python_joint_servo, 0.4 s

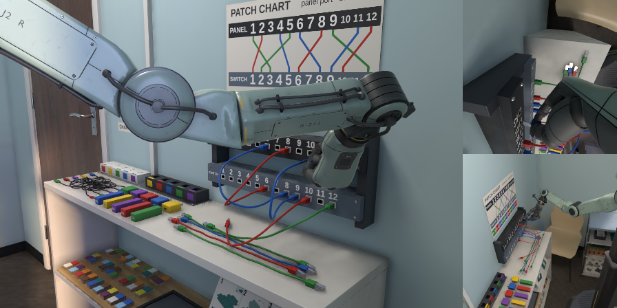R joints -37 50 47 49 -101 95, 480 579 224, -67 74 -9, 0 -12 -99, 0, tips 20 41 148, 22 68 150, 8 53 78, -14 51 69. Torso joints 685. Base. Camera 698 -254 411, -45 87 -20, 89 45 0
arm.servo_j([-0.651, 0.866, 0.821, 0.848, -1.758, 1.663])
arm.gripper.move(0.000)
arm.move_thumb(0.020, 0.041, 0.148)
arm.move_index(0.022, 0.068, 0.150)
arm.move_middle(0.008, 0.053, 0.078)
arm.move_ring(-0.014, 0.051, 0.069)
torso.move(0.685)
base.move(0.000, 0.000, 0.000)

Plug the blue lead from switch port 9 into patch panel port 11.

arm.servo_j([-0.652, 0.875, 0.802, 0.848, -1.758, 1.659])
arm.move_thumb(0.021, 0.046, 0.147)
arm.move_index(0.023, 0.062, 0.149)
arm.move_ring(-0.014, 0.052, 0.069)
